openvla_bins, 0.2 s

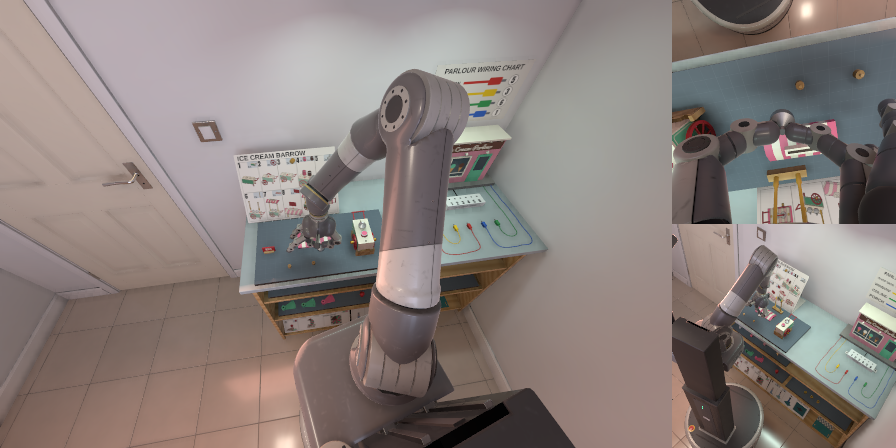R -60 81 926, -3 62 79, -100 -8 3, 5, tips 0 -17 158, 30 110 168, 0 11 160, -30 110 168. Base. Head -21 52. Camera 882, 0 -62 -78

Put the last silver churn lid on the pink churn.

165 113 130 129 108 105 0 128 128 128 128 128 128 128 128 128 128 128 128 128 128 128 128 128
